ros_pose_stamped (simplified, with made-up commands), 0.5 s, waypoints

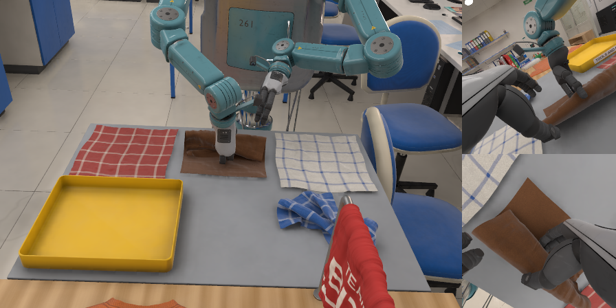R 452 -45 43, -82 -6 -57, 57 4 -82, 46, tips 15 15 125, 21 75 125, 4 75 125. L 401 32 107, 42 -23 -88, -90 -6 -42, 73, tips 15 -3 124, 21 -90 125, 4 -90 126. Base. Camera 1446 62 685, -82 -8 -56, -13 99 5
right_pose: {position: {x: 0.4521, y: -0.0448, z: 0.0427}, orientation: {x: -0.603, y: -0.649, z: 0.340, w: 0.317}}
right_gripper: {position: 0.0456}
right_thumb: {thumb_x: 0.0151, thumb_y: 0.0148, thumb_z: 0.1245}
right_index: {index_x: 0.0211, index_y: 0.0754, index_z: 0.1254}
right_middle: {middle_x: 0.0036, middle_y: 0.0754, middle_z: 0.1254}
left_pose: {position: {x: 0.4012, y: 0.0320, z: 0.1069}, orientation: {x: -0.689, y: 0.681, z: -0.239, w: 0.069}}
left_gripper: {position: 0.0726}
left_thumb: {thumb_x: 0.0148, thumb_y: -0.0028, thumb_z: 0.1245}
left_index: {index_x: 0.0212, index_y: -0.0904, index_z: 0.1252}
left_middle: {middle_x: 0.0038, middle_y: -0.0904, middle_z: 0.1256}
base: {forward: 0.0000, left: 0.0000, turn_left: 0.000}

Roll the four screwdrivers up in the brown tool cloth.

right_pose: {position: {x: 0.4529, y: -0.0450, z: 0.0423}, orientation: {x: -0.603, y: -0.649, z: 0.339, w: 0.316}}
right_gripper: {position: 0.0307}
right_thumb: {thumb_x: 0.0163, thumb_y: 0.0293, thumb_z: 0.1227}
right_index: {index_x: 0.0212, index_y: 0.0660, index_z: 0.1241}
right_middle: {middle_x: 0.0038, middle_y: 0.0704, middle_z: 0.1243}
left_pose: {position: {x: 0.4114, y: 0.0270, z: 0.0958}, orientation: {x: -0.690, y: 0.681, z: -0.236, w: 0.066}}
left_gripper: {position: 0.0718}
left_thumb: {thumb_x: 0.0149, thumb_y: -0.0029, thumb_z: 0.1245}
left_index: {index_x: 0.0212, index_y: -0.0906, index_z: 0.1251}
left_middle: {middle_x: 0.0039, middle_y: -0.0906, middle_z: 0.1256}
base: {forward: -0.0002, left: 0.0006, turn_left: 0.000}
